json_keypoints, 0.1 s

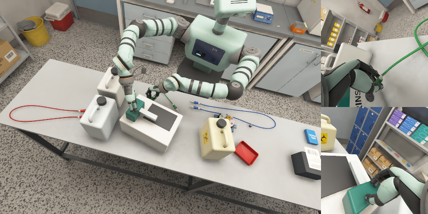R 664 -159 203, -8 18 -98, 85 52 3, 26, tips 12 20 104, 20 59 105, 5 58 104. L 493 -158 57, 29 0 -96, -2 100 0, 10, tips 14 -29 105, 21 -51 106, 5 -52 105. Base. Camera 991 81 853, -50 -18 -85, -48 87 11
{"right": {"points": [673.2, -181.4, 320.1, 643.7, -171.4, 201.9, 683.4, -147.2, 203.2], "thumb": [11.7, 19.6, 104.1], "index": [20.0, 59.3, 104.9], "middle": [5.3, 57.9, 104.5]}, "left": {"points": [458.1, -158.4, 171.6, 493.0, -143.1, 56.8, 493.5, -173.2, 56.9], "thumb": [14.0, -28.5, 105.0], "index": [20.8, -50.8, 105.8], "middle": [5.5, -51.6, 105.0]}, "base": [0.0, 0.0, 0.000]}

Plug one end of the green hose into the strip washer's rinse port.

{"right": {"points": [675.3, -182.3, 300.5, 644.7, -172.2, 182.7, 683.7, -148.4, 183.5], "thumb": [12.2, 18.8, 104.8], "index": [20.0, 60.0, 105.3], "middle": [4.8, 55.0, 105.1]}, "left": {"points": [465.6, -158.7, 170.6, 500.6, -148.9, 55.8, 500.6, -168.9, 55.8], "thumb": [15.5, -43.6, 99.7], "index": [18.9, -42.1, 102.6], "middle": [5.0, -45.0, 102.3]}, "base": [0.0, -0.1, 0.000]}
